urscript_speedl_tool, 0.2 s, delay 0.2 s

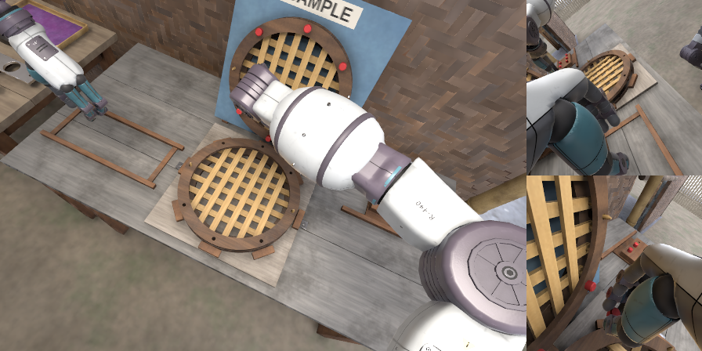R 167 594 416, 5 99 12, 99 -3 -13, 5, tips 22 45 152, 33 69 154, 9 71 154. L -364 528 436, 3 100 0, -89 2 45, 42, tips 21 -26 153, 29 -89 154, 6 -89 155. Base. Camera 729, 12 87 47, 99 -13 0

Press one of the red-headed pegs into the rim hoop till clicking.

speedl(in_tool([0.031, -0.156, 0.039, -0.02, 0.05, 0.29]), a=5) # right
rq_move(255) # right
set_thumb([0.000, 0.000, 0.000]) # right
set_index([0.000, 0.000, 0.000]) # right
set_middle([0.000, 0.000, 0.000]) # right
speedl(in_tool([0.000, 0.000, 0.000, 0.00, 0.00, 0.00]), a=5) # left
rq_move(164) # left
set_thumb([0.000, 0.000, 0.000]) # left
set_index([0.000, 0.000, 0.000]) # left
set_middle([0.000, 0.000, 0.000]) # left
set_base([0.000, 0.000, 0.00])
